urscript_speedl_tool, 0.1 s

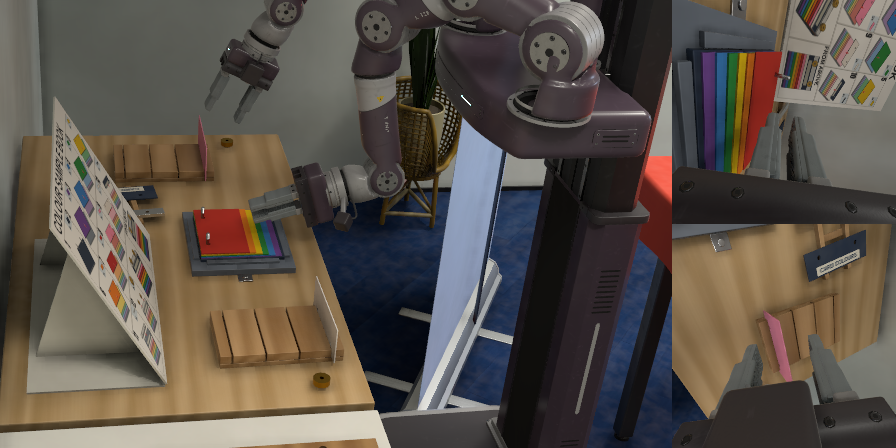R -133 839 1904, -43 90 -6, -89 -43 -18, 50. L -54 921 1676, -94 29 -18, -28 -96 -6, 13. Base. Camera 996, 4 49 87, 100 -9 0

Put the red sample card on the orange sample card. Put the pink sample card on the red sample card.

speedl(in_tool([-0.121, -0.011, 0.087, 0.70, -0.06, -0.06]), a=5) # right
rq_move(120) # right
speedl(in_tool([0.156, 0.140, -0.025, 0.61, -0.12, -0.10]), a=5) # left
rq_move(220) # left
set_base([0.000, 0.000, 0.00])
